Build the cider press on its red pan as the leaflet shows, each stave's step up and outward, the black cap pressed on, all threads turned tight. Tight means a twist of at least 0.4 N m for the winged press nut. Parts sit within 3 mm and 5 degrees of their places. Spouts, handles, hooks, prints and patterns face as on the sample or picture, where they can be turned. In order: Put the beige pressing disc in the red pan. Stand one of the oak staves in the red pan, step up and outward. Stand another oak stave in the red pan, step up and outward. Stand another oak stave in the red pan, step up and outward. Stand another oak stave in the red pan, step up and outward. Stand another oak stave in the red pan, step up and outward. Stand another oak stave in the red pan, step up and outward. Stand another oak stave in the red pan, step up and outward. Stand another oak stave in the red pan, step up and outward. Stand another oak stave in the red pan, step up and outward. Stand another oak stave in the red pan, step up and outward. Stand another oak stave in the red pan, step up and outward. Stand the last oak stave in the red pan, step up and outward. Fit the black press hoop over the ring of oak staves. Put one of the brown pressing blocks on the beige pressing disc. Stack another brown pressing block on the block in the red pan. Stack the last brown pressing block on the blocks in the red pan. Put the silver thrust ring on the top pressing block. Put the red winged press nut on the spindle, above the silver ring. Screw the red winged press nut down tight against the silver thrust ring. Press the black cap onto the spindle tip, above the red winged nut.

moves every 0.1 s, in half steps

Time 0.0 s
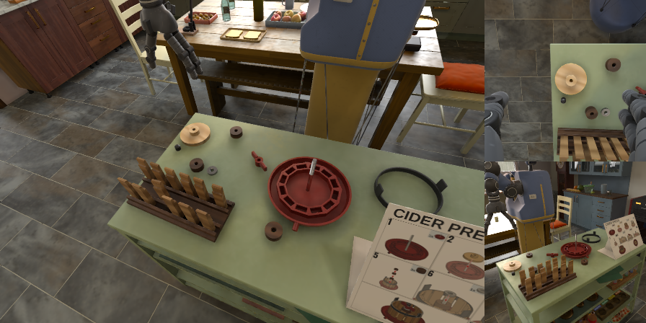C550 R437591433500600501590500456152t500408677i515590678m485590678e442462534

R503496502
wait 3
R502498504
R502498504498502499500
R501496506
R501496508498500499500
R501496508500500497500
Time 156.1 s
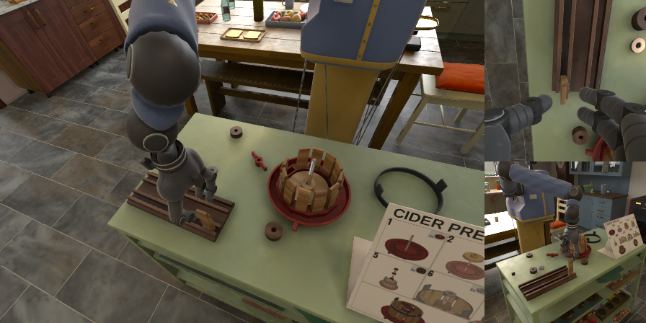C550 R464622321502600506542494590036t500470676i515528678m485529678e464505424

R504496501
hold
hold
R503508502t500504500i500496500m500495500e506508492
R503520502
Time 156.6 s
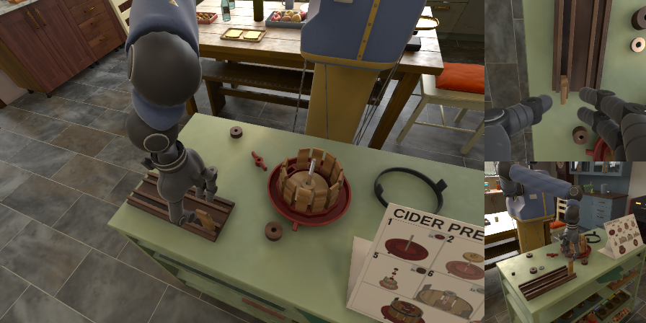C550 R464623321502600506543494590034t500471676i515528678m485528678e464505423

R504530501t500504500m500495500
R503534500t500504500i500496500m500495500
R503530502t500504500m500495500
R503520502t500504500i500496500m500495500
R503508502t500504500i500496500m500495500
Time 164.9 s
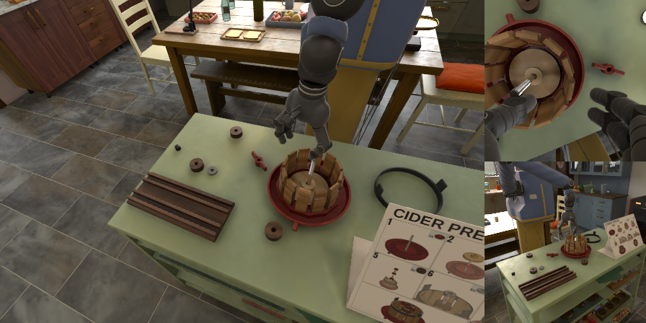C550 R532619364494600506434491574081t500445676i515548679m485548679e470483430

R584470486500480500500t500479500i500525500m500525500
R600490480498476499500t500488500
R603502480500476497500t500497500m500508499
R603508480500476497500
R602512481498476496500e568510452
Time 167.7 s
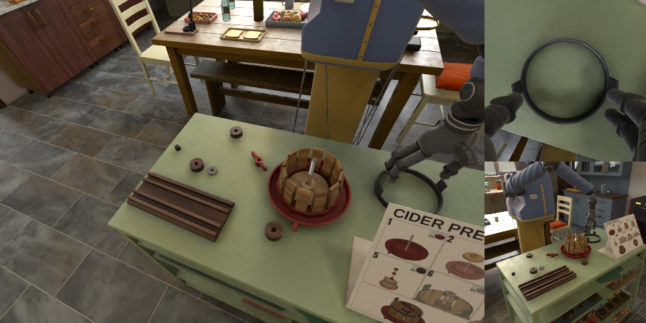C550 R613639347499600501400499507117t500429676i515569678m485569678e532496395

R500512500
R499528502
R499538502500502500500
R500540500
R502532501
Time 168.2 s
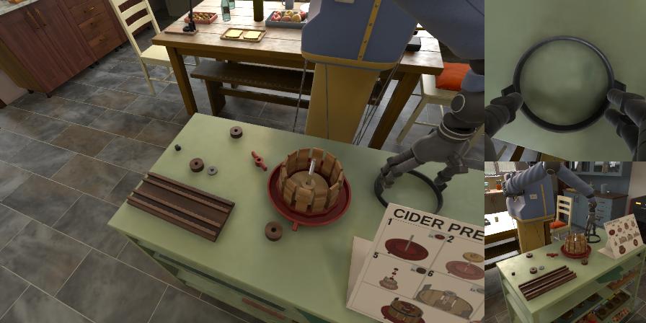C550 R612647347499600501400499508117t500429676i515569678m485569678e533501393

R500520503
R500508503
hold
hold
Rt500499500i500502499m500502500
Rt500490500i500510499m500510500
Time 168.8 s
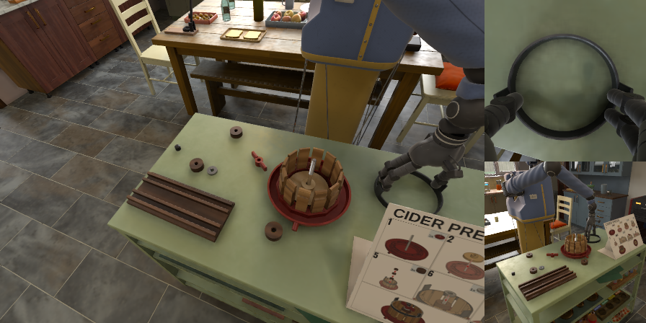C550 R612650347499600501400499508117t500429676i515569678m485569678e533503392

Rt500482501i500519500m500514501
Rt500485502i500517501m500515501
Rt500486500i500518499m500511500
Rt500484496i500526493m500507499
Rt500479492i500529490
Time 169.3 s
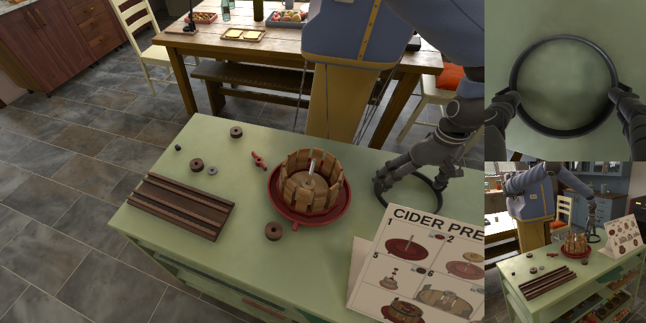C550 R612649347499600500400499508135t500423682i515573684m485589678e532503393

Rt500477491i500532488
Rt500476490i500535486m500501500
Rt500475489i500538483
Rt500474489i500542480
Rt500473489i500544478
Rt500473489i500548476
Rt500472488i500550473
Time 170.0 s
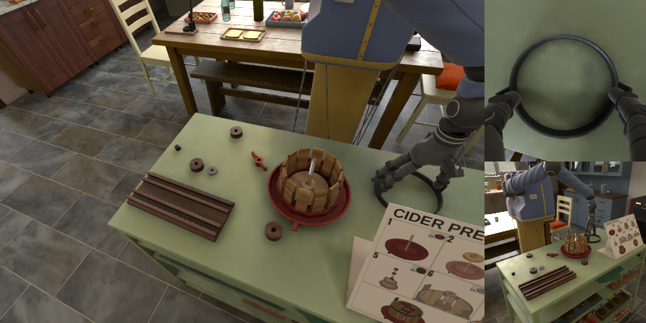C550 R612649347499600500400499508136t500423681i515573684m485590678e532503393

Ri500553471
Rt500470488i500554468
Rt500468487i500555465
Ri500554466
Rt500467486i500553467
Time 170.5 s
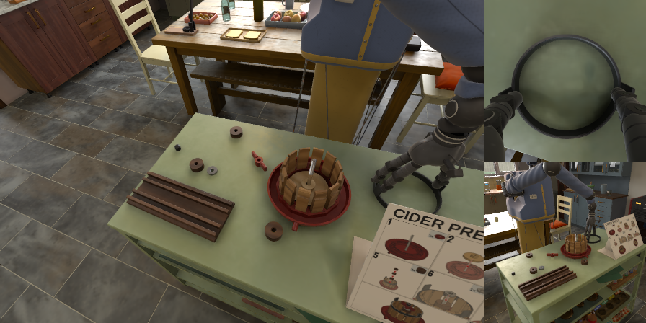C550 R612649347500600500400500508135t500427681i515577685m485590678e531503393

Rt500466486i500551468
Ri500549470
Ri500547471
Ri500546472
Rt500465486i500544473
Ri500542474
R503502502i500541475
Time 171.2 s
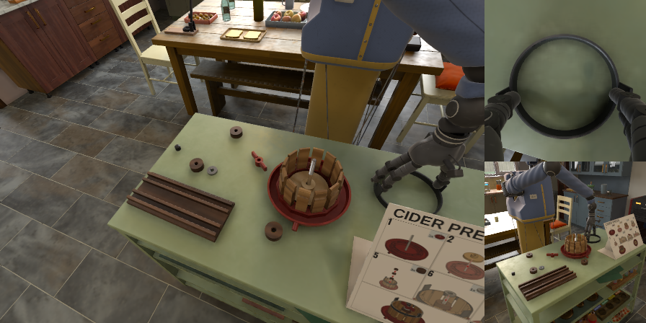C550 R612649347500600500400500508136t500423680i515573682m485590678e532503393

Rt500467485
hold
R500500503i500549477
Rt500469487i500553475
Rt500468487i500556473
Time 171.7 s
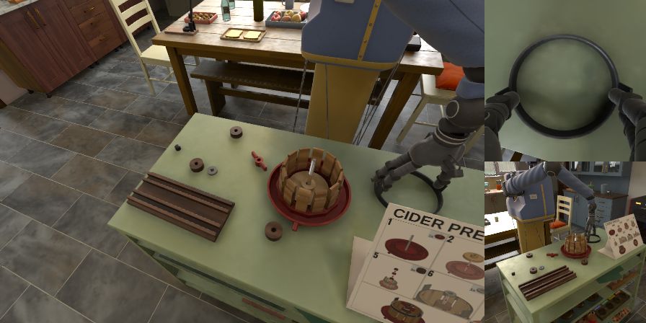C550 R612650347500600501400500508136t500423679i515572681m485590678e532503393

Rt500468487i500557471
Ri500558469
R502500501t500466487i500558467
R502500501
Rt500465486
R502500501500500503500t500464485
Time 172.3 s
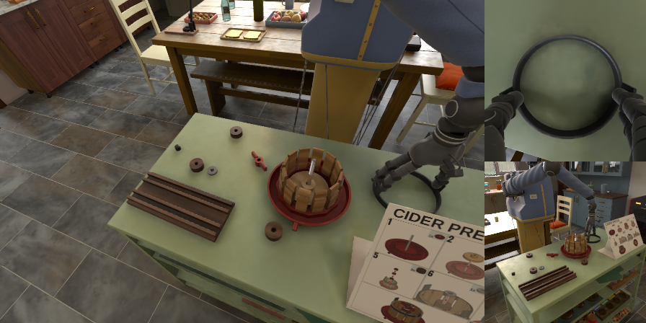C550 R612649347500600500400500508134t500428682i515578682m485590678e531503393

Rt500463484
Rt500461483
Rt500460483
hold
Rt500460483
hold
Rt500459482
hold
Rt500458481
Rt500458481
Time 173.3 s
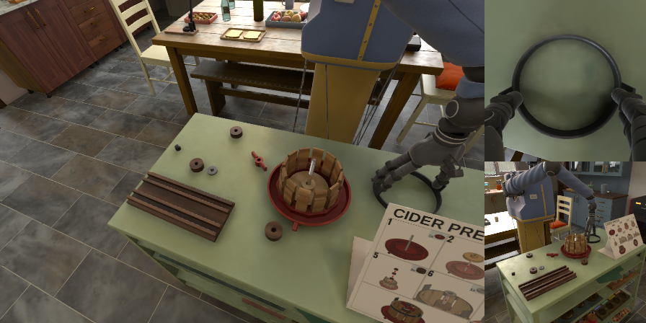C550 R612649347500600501400500508135t500426681i515576683m485590678e532503393

Rt500458481
Rt500458481
Rt500458480
Rt500457480
hold
Rt500458480
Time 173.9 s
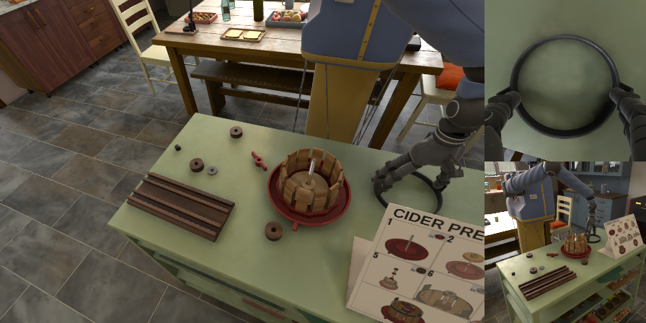C550 R612649347500600501400500508136t500424680i515574683m485590678e532503393

R500490503t500457479
R500476503
R499452502500502500500
R494424501500506500500e489452519
R484406501500508500500t500457479
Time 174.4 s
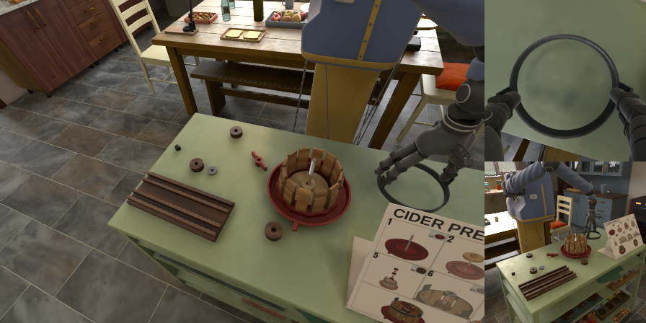C550 R611637347500600501401500511136t500424680i515574683m485590678e531496395

R468402504500510500500
R449408506500512500500
R433416504500514500500
R422428503500514500500t500457478
R416438504501512498500
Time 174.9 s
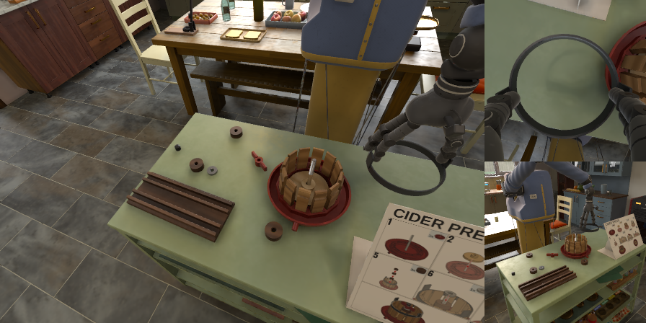C550 R594615348500600500403500523136t500423680i515573684m485590678e516482406

R409446507502512501500e432466545
R405452506502512501500e433470546
R405456506502512501500e430476546
R403458505500512500500e432480548
R403464505500512500500
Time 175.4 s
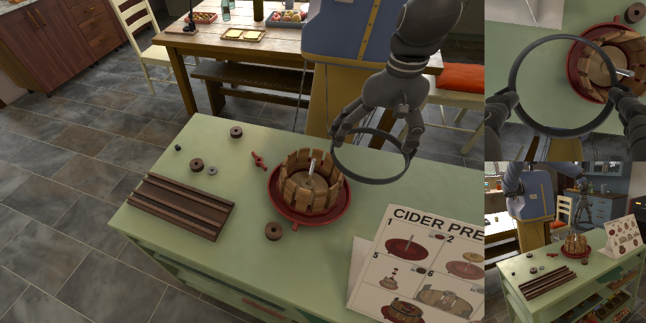C550 R568604350501600500406501534137t500422680i515572684m485590678e496474419

R402470507502512501500t500458479
R403484505502514501500
R406502505499514502500
R421526505499512502500
R448548505502512501500e467532501
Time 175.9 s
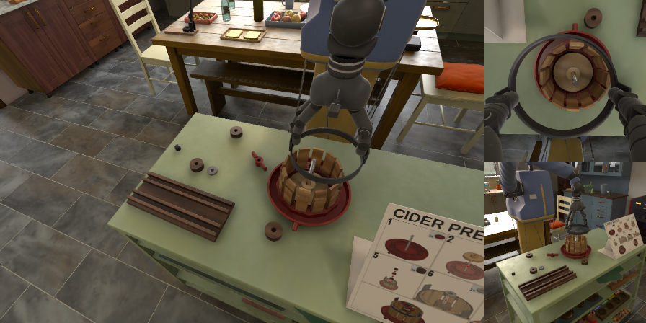C550 R543605351501600500411501545137t500422680i515572684m485590678e478474430

R469556502502512501500t500459480e481534489
R490542500499508502500
R502524501499506502500t500459480
R503508502
hold
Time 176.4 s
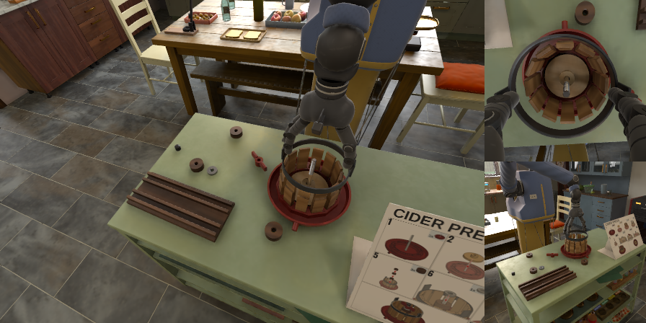C550 R540614351501600500414500550137t500422680i515572684m485590678e476480428

Rt500458478
hold
Rt500457477
R504498501t500456477
R502500501
R500504503t500455476
R498506503502500501500t500455475
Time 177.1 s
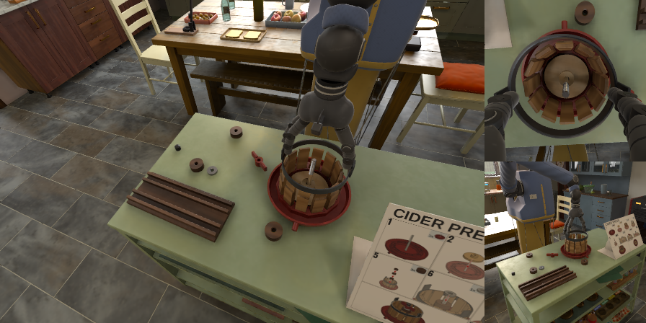C550 R540615351501600500413500550137t500421681i515571684m485590678e475480428

R498506503t500454474
R500506503500500503500t500454473
R503506502
R504506501
R502506501
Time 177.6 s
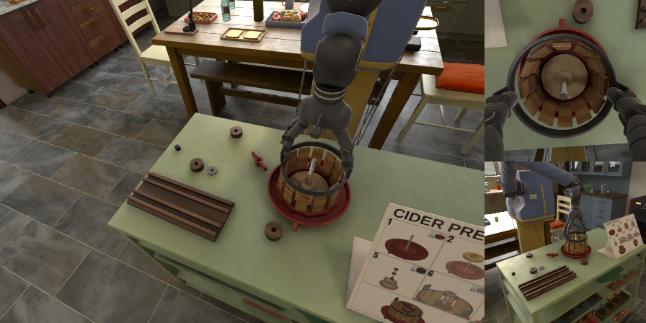C550 R539617352499600501413499550138t500420680i515570685m485590678e476482427

R502508501
R502508501
R504506501t500454474
R504506501
R503506502t500454473
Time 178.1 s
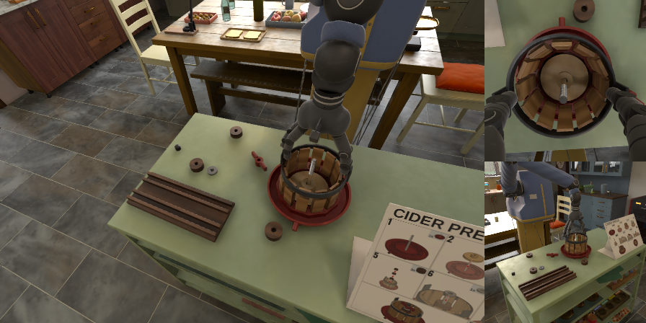C550 R539620352499600501413499550138t500419680i515569685m485590678e476483425

R502506501
R502506501
R502508501
R502508501
R502506501
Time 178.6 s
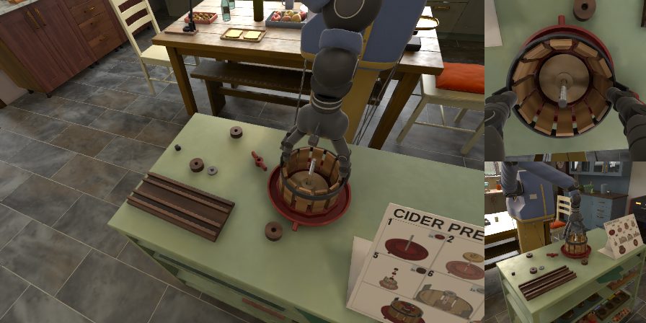C550 R539623352499600501413499550138t500419680i515569685m485590678e476485425

R504504501
hold
R502498501
hold
Rt500454472
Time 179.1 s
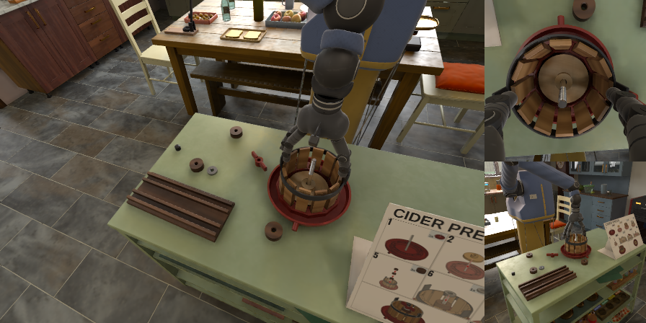C550 R539623352499600501413498550138t500419680i515569685m485590678e476485424

hold
hold
hold
R504498501t500490494i500525488m500491500
Rt500502497i500512492m500488500
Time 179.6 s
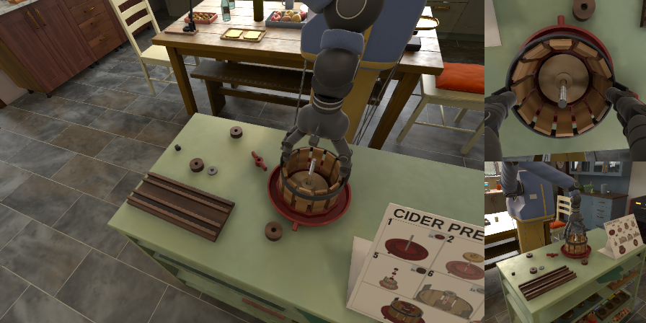C550 R539623352499600501413498550134t500421678i515569683m485585679e476485424

R504498501t500505498i500509493m500489500
Rt500505499i500499497m500489500
Rt500505499i500500498m500490499
Rt500500499i500497499m500496499
Rt500501500i500498500m500497500
Rt500501500i500498500
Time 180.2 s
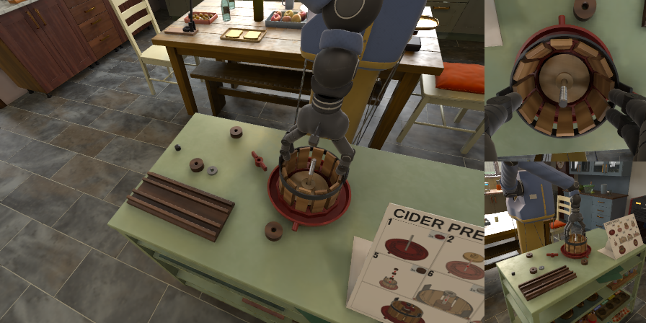C550 R539623352499600501413499550121t500427676i515570678m485571678e475485425

Rt500505501i500495501m500493501
Rt500518501i500485501m500484501
Rt500504500i500497500m500497500
R504498501t500496499i500505499m500505499
Rm500509499
